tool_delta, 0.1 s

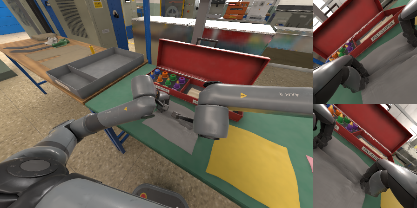R 175 402 239, 0 100 1, 58 -1 81, 0, tips 17 41 122, 24 53 125, 6 52 123, -14 43 57. L 29 402 349, 0 100 -1, -57 -1 -82, 0, tips 18 -44 120, 24 -57 125, 6 -54 122, -14 -43 56. Base. Head 14 46. Camera 419, 0 72 70, 100 0 0

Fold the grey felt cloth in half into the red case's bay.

R499499503501499500500t505533482i498477489m500485492r500499500 L499501503499500500500t504471484i498521491m500513493r500500500 B500500500
